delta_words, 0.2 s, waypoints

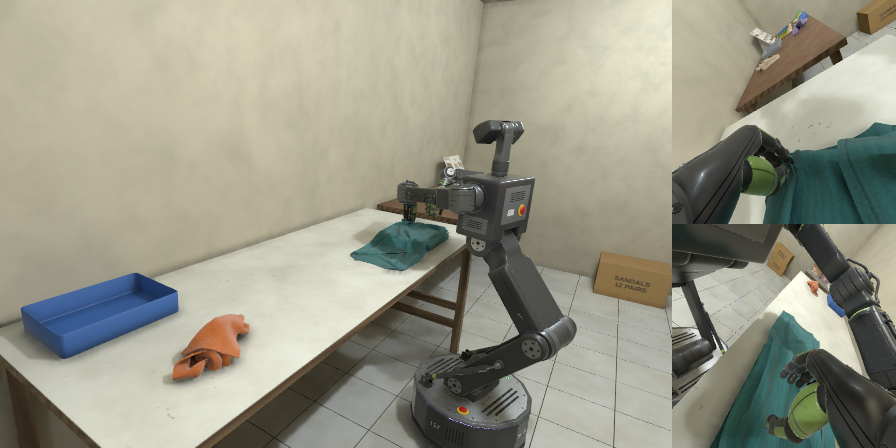R 534 483 2003, -2 100 -1, -60 -2 -80, 54, tips 15 12 124, 21 82 125, 4 82 125, -13 82 122, -28 84 110. L 447 568 2188, 2 100 9, -26 9 -96, 0, tips 14 -51 120, 23 -59 126, 4 -51 123, -13 -50 122, -28 -52 110. Base. Camera 1438, 1 27 96, 100 -5 0

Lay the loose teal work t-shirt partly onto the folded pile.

R right 0 open 1t500500500i500500500m500500500r500500500l500500500 L right 4 down 5 near 4 tipnear 1 cw 1t505481489i496520491m500504498r500500500l500500500 B500500500
